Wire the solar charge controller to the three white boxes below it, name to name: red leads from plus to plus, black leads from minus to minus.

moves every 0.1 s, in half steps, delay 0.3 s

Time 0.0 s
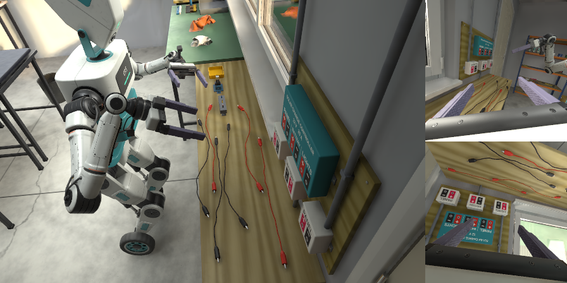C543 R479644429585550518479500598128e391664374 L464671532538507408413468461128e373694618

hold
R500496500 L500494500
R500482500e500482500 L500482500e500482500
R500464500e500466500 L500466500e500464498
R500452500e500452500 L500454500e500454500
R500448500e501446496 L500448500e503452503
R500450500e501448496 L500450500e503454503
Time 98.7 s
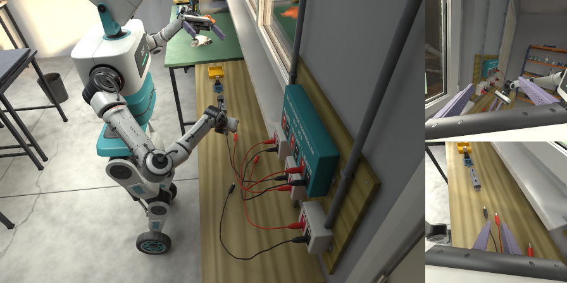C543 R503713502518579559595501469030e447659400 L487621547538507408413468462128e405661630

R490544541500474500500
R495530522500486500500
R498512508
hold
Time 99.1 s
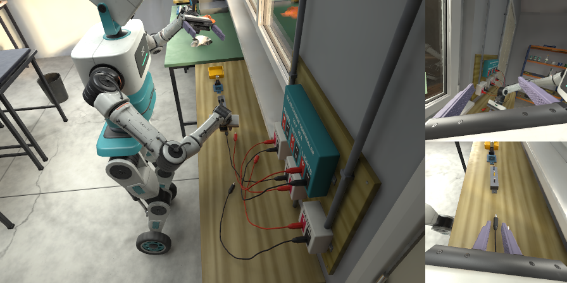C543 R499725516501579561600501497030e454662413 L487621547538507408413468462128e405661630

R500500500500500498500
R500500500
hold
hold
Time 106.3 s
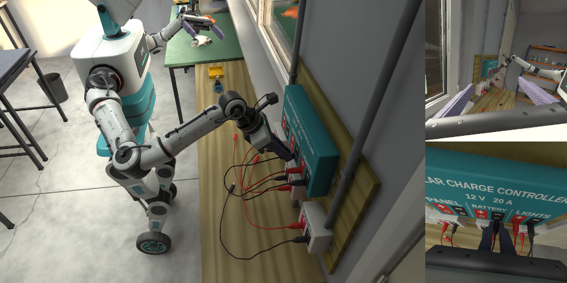C543 R547657400561579504506501400016e438631379 L487621547538507408413469462128e405661630

hold
hold
R510500499
R494500500
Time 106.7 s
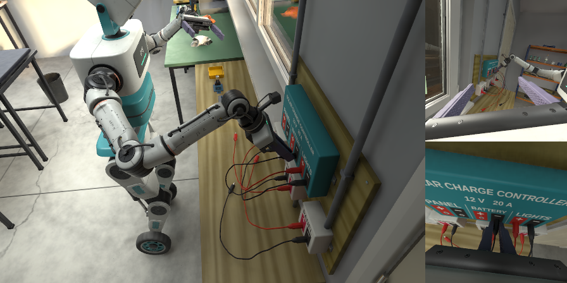C543 R547657400561579504506501400016e439631380 L486621547538507408413469462128e405661630

R492500500
hold
hold
R494498500
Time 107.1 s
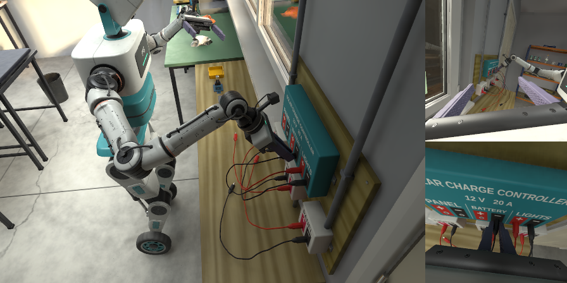C543 R547658400563578504506500400016e437631378 L488621547538507408413468462128e405661630

hold
hold
R492498500
hold
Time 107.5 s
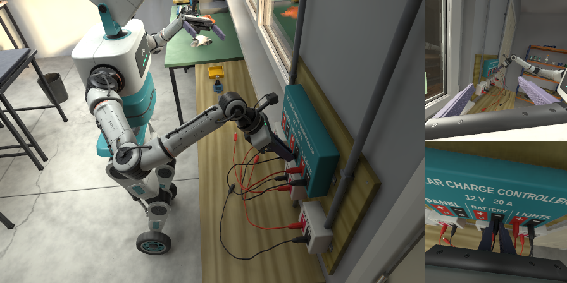C543 R547658400563578504506500400016e436631378 L487621547538507408413468462128e405661630

R498498500500500500500
hold
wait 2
R500500500
hold
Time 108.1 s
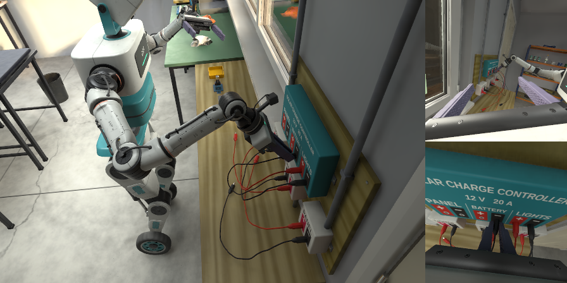C543 R547658400563577504506500400016e436632379 L487621547538507408413468462128e405661630

hold
hold
R500500500500500500510
R500500500500500500509
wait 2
R498498500
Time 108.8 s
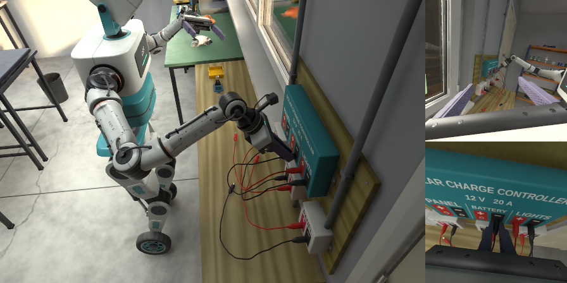C543 R547658400563578504506500400016e437632379 L487621547538507408413468462128e405661630

R480484507
R459468516500500502500
R446480539
R443508561500496500505
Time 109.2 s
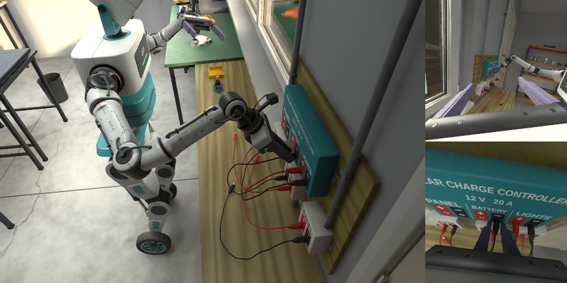C543 R546657400563578504506500400026e436631378 L487621547538507408413468462128e405661630

R448534577500484500500
R454548584500470502500
R460558586500464502500
R464560586500464502500
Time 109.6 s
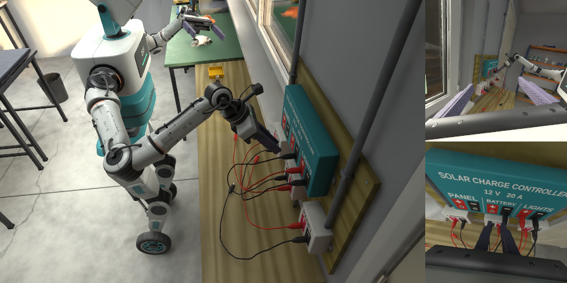C543 R535655411563578505509500400025e429630375 L487621547538507408413468462128e405661630

R468562584502466500500
R470562586502466500500
R472562586500468502500
R474562585500470502500
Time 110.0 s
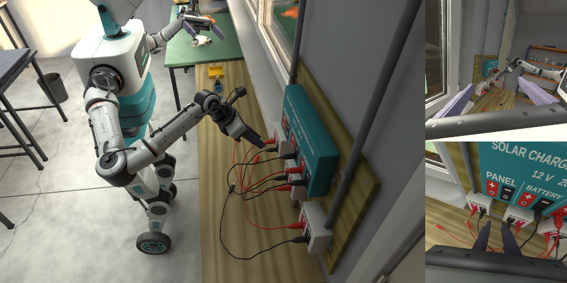C543 R525670432558578523536500407030e426634374 L487621547538507408413468462128e405661630

R476562587500470500500e521528517
R478562585500470500500
R480560585500470500500
R480562587500470500500
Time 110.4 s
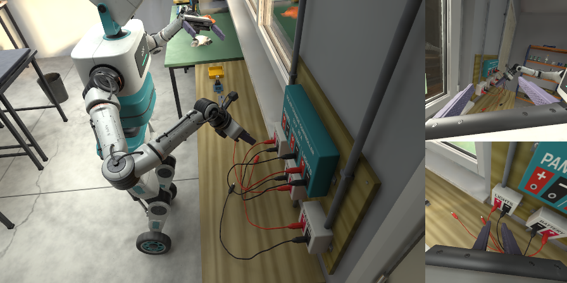C543 R520682448552578534555500416030e429640377 L487621547538507408413468462128e405661630

R480562587500470500500
R482560587500468500500
R482560587500466500500
R482560587500466500500
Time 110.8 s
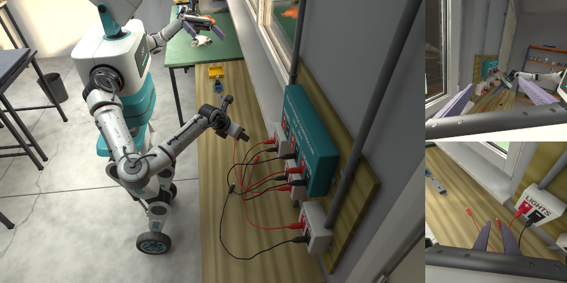C543 R516695468542578545573500431030e436649384 L487621547538507408413468462128e405661630

R484560585500464500500
R484560583500460500500
R488556575500458500500
R489552563500460500500
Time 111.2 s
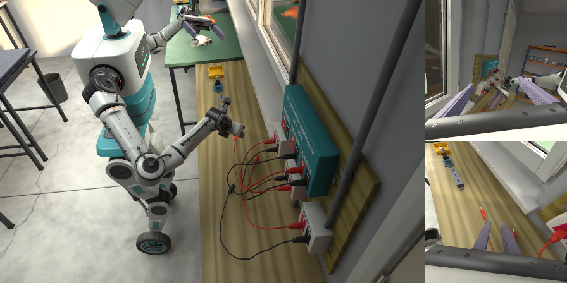C543 R512709487529579555588500452030e443658395 L487621547538507408413468462128e405661630

R492546546500470500500
R498540532500480500500
R499526516500488498500
hold
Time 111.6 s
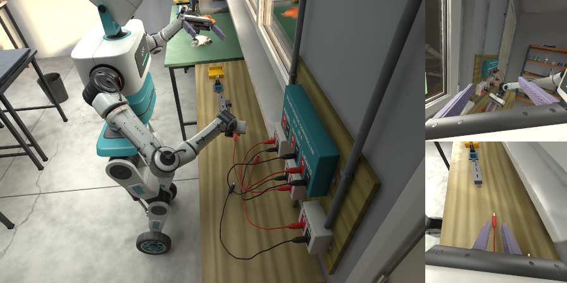C543 R509722503510579561599501483030e451663408 L487621547538507408413468462128e405661630

hold
hold
hold
hold
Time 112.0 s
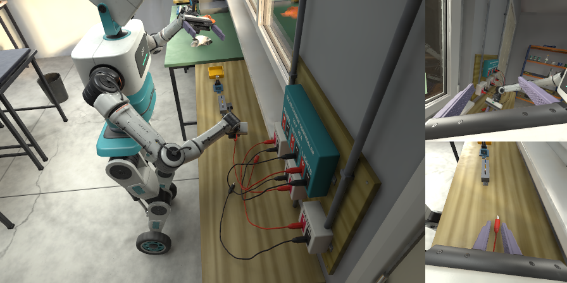C543 R509726506507578562599500488030e451664411 L487621547538507408413468462128e405661630

hold
R504512506
R509524512
R507530514
R505528512
R502520506
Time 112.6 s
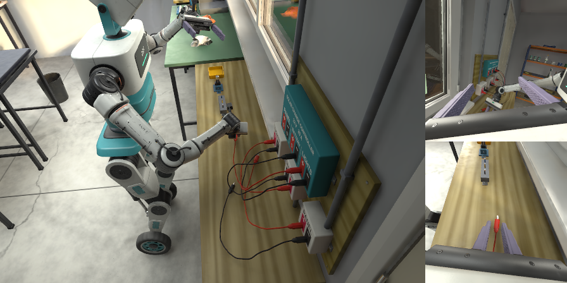C543 R510727506507578562599500488030e452665413 L487621547538507408413468462128e405661630

R500510504
R500506500
hold
hold
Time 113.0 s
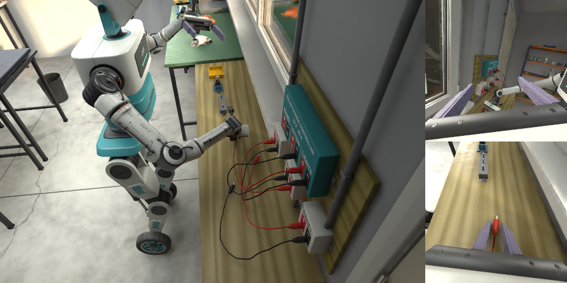C543 R511732508507578562599500488030e452667416 L487621547538507408413468462128e405661630

R500500500500500500470
hold
hold
hold
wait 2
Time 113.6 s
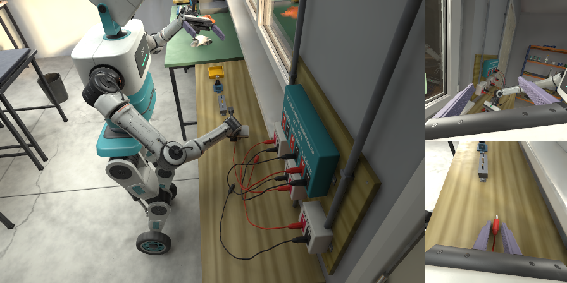C543 R511733508507578562599500488030e452667416 L487621547538507408413468462128e405661630

hold
hold
R497472484500510500500
R494444466500520500500
R489430446500534500500e472470425
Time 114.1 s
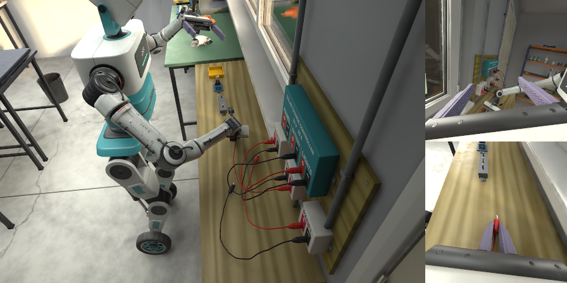C543 R511733508507578562599500488016e452667416 L487621547538507408413468462128e405661630

R488428431500544502500
R488430419502548502500
R489434412502548502500
R491436408502546500500
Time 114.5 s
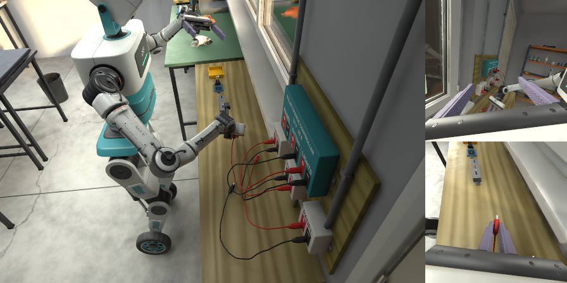C543 R508717495525579556592500460016e446661401 L487621547538507408413468462128e405661630

R495436406500542500500
R497438404500540500500
R501438404502540502500
R505438406502540500500
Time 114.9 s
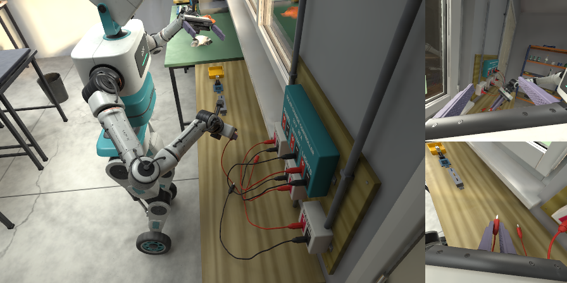C543 R507704477541578547575500434016e433653385 L487621547538507408413468462128e405661630

R509436405500538500500
R513436405500538500500
R519434407500538500500
R523434407500540500500
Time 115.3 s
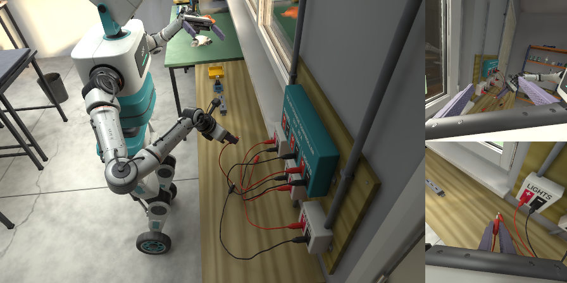C543 R508690456553578533552500415016e423642376 L487621547538507408413468462128e405661630

R527432408500540500500
R534432412500540500500
R542434414500538500500
R550438419498524500500
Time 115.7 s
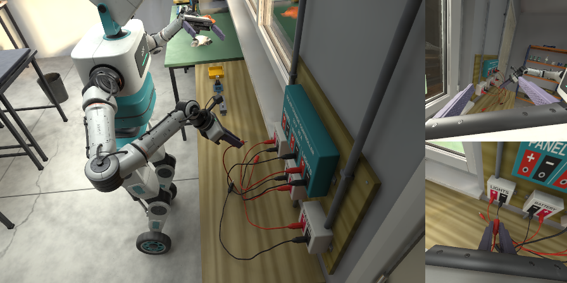C543 R513674433561578514521501402016e418632371 L487621547538507408413468462128e405661630

R558444427498510500500
R567456442
R570470458
R567484475e547506520
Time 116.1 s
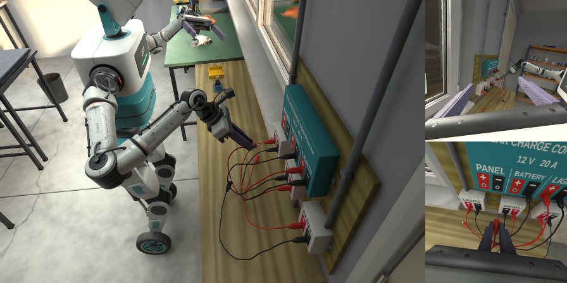C543 R523662417562578505506501400016e422631372 L487621547538507408413468462128e405661630

R555496487e539506518
R532500496
hold
R500500500
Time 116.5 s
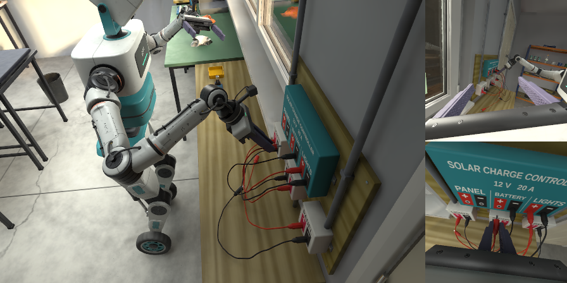C543 R537658411562578505506501400016e432633377 L487621547538507408413468462128e405661630

hold
hold
hold
hold
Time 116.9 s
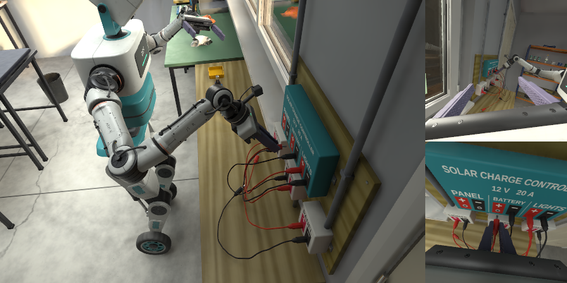C543 R538658411563578504506500400016e433633377 L487621547538507408413468462128e405661630

R510498501
R518498501500502498500
R518498501
R514498501
R514500501
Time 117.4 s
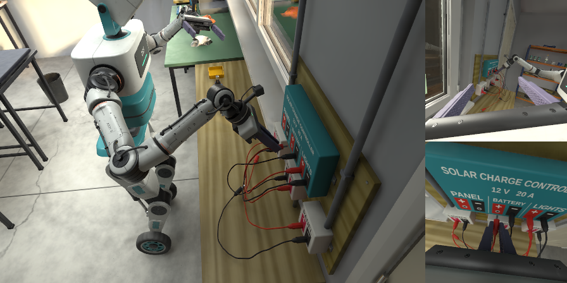C543 R540658411563577504506500400016e435634378 L487621547538507408413468462128e405661630

R514500501
R516500501
R520500501
R528500501
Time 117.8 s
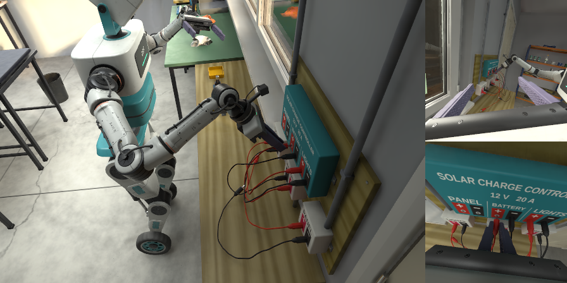C543 R543658411563577504505500400016e438634380 L487621547538507408413468462128e405661630

R530500502
R530500500
R528500501
hold
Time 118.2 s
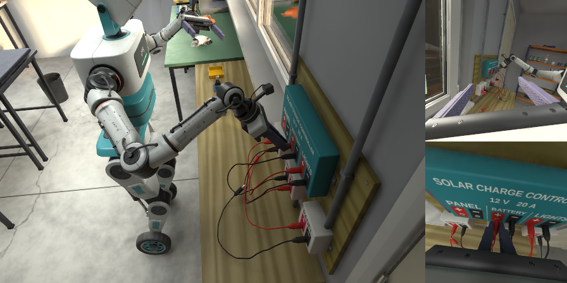C543 R546657412562578504505500400016e441635382 L487621547538507408413469462128e405661630

hold
hold
R510500499
R496500498
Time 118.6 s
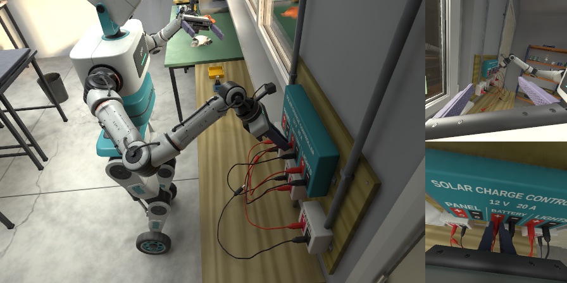C543 R546657412561579503505500400016e442635383 L486621547538507408413469462128e405661630

R494500500
R494500500
hold
R494500498
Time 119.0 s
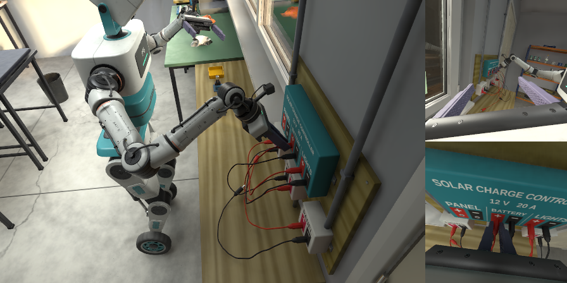C543 R546658412563577503505500400016e440635381 L488621547538507408413468462128e405661630

hold
Re502514506
R494498498e509532516
R494498500e511540521
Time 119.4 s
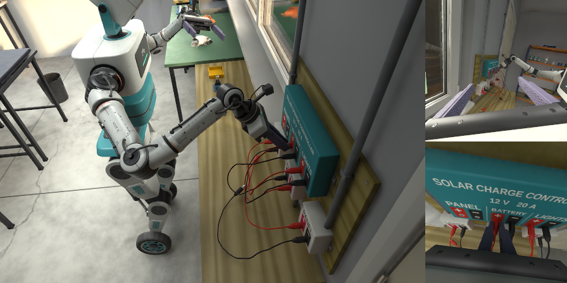C543 R546658412564577504506500400016e439635381 L487621547538507408413468462128e405661630

Re513538523
Re513540527
Re516542531
Re514536529
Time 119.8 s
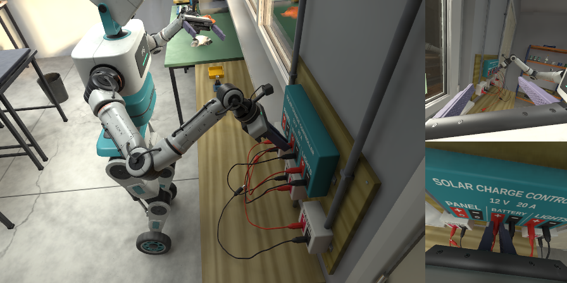C543 R546658412564577504505500400016e442643385 L487621547538507408413468462128e405661630

hold
hold
R498498500500500500500
hold
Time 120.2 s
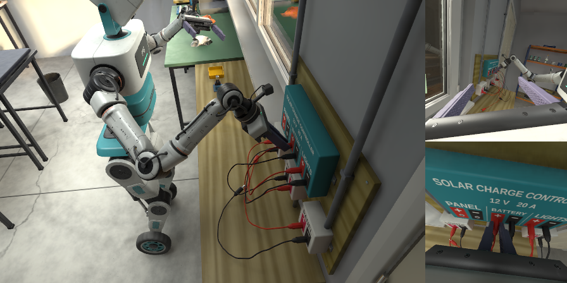C543 R546658412564577504505500400016e445649391 L487621547538507408413468462128e405661630

hold
hold
R498498500500500500510
R498498500500500500509
hold
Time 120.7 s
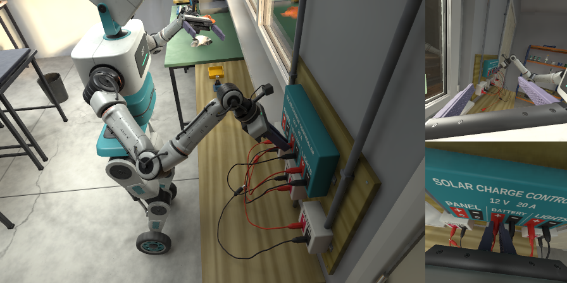C543 R546658412564577504505500400016e445649391 L487621547538507408413468462128e405661630

hold
hold
R484490499
R458476496
R432476493
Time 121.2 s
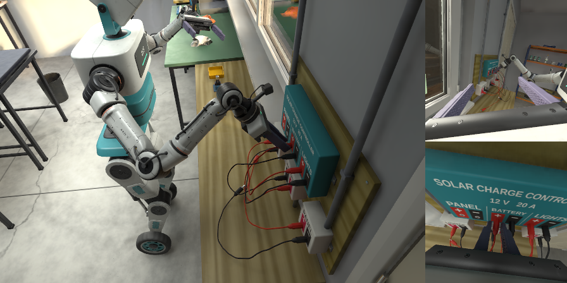C543 R546657412564577504505500400025e445649391 L487621547538507408413468462128e405661630

R413492490500498502505
R403514489
R401530489
R405540491e400520471
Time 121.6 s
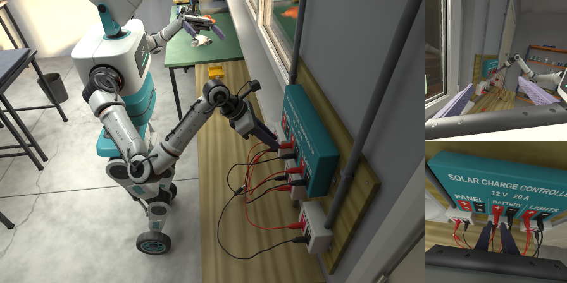C543 R530654410564577504506500400025e436649385 L487621547538507408413468462128e405661630

R410550493e404540493
R413560490500498500500e401558513
R417564490500496498500e396570533
R423570490502494494500
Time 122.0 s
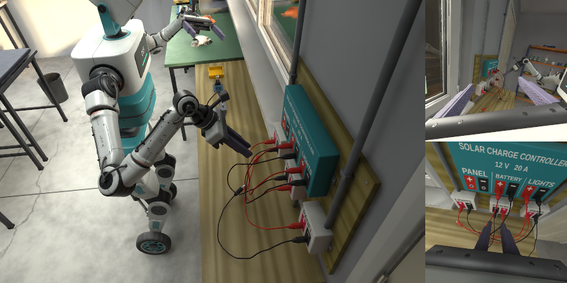C543 R512661408564577504506500400025e414654379 L487621547538507408413468462128e405661630

R427574488502490492500
R433580487501488490500
R439582489501486488500
R447586491501484486500
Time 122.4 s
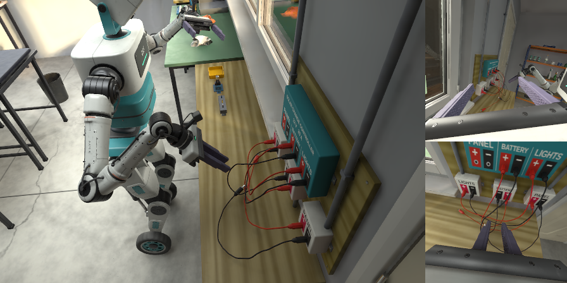C543 R495676406567573509512501401030e389670390 L487621547538507408413468462128e405661630

R458590492501482484500
R474594497503480482500
R492596502505478480500e473514551
R519590513507476478500e512526531
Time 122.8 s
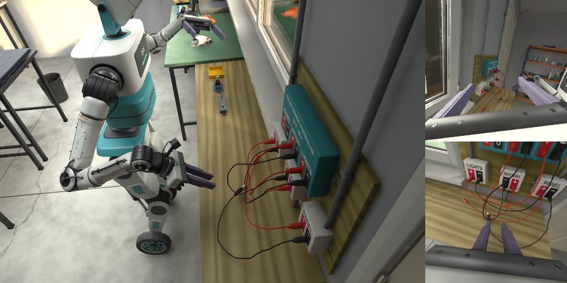C543 R483695404574565519524501403030e365676409 L487621547538507408413468462128e405661630

R545578526507476478500e545532514
R562556535507478482500
R568534537505482486500
R562520533504488492500
